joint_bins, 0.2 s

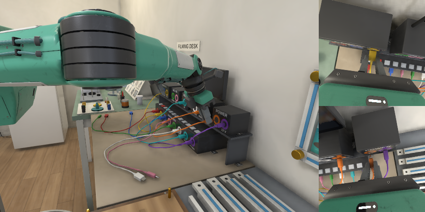R joints 97 43 -103 87 -104 64 -130, 749 -270 155, 43 0 -90, -1 -100 0, 12. L joints 97 35 -104 84 -104 65 -126, 762 208 152, 42 0 -91, 1 -100 0, 20. Torso joints 621. Camera 360 -805 400, 34 89 -29, 94 -35 1

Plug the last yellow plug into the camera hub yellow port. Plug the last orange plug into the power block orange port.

128 128 128 128 128 128 128 0 128 127 128 127 128 128 127 0 128
